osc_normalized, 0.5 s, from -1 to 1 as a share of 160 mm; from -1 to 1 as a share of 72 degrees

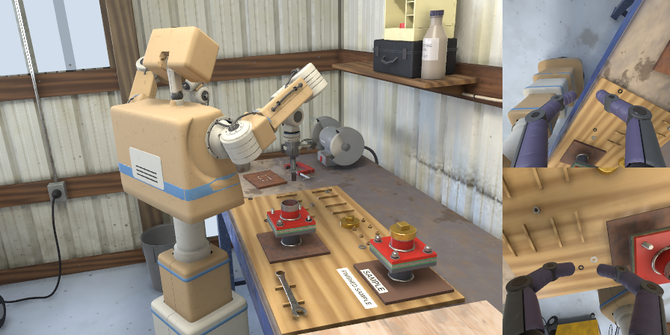R 398 -108 186, 0 0 -100, -71 -70 0, 27, tips 0 -23 130, 0 21 131. L 300 296 242, 0 0 -100, 100 0 0, 27, tips 0 22 146, 0 -21 147. Base. Camera -691 -1152 740, 62 72 -32, 74 -66 -7

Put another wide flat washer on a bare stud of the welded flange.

[0.003, -0.276, -0.122, -0.001, 0.001, 0.007, 0.46, 0.000, -0.019, 0.000, 0.000, 0.024, 0.001, 0.000, 0.003, -0.001, 0.000, 0.000, 0.000, 0.57, 0.000, 0.000, 0.000, 0.000, 0.000, 0.000, 0.000, 0.000, -0.001]
